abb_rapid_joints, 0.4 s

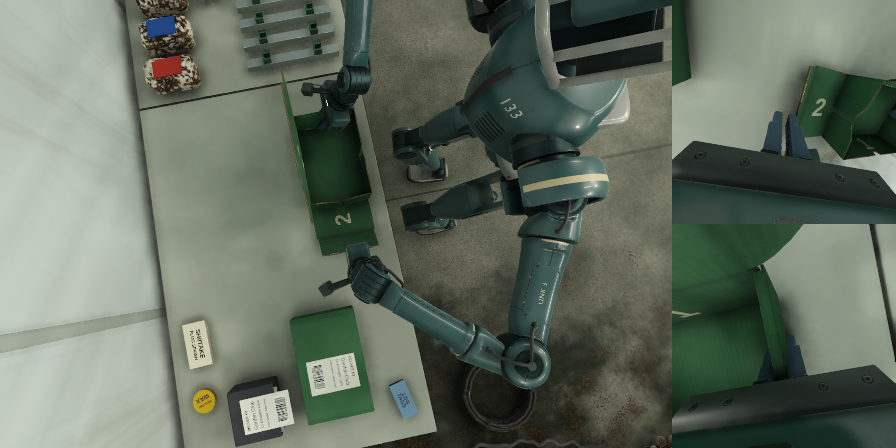R joints 109 24 -127 112 -112 54 -88, 472 -88 841, 40 3 -92, 8 -100 0, 9. L joints 84 72 -86 109 -81 74 -140, 432 288 898, 9 -31 -95, 6 -95 31, 7. Torso joints 336. Base. Camera 480 336 1822, -2 -14 -99, -99 11 0
T_ROB_R: MoveAbsJ [108.6,24.4,-127.0,112.2,-112.1,54.5,-88.3], vmax, fine, tool0;
T_ROB_R: g_MoveTo 9.1;
T_ROB_L: MoveAbsJ [84.2,71.9,-86.1,109.3,-80.8,74.5,-139.8], vmax, fine, tool0;
T_ROB_L: g_MoveTo 7.1;
Set_torso [335.6];
Set_base [0.0,0.0,0.0];

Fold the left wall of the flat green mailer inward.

T_ROB_R: MoveAbsJ [107.7,24.2,-127.6,112.1,-114.0,53.9,-87.4], vmax, fine, tool0;
T_ROB_R: g_MoveTo 5.8;
T_ROB_L: MoveAbsJ [80.2,73.7,-81.5,109.6,-66.6,63.0,-147.7], vmax, fine, tool0;
T_ROB_L: g_MoveTo 41.4;
Set_base [0.2,0.1,0.0];
